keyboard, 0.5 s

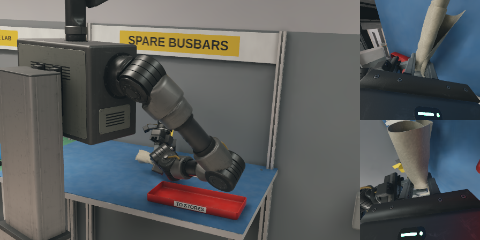R -53 559 1553, -4 44 90, -33 84 -43, 33. L -76 557 1567, -19 83 -53, 50 55 68, 21. Base. Camera 1514, 1 23 97, 100 -4 0

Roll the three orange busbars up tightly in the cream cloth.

R> x5 L> a2 f4 s2 z10
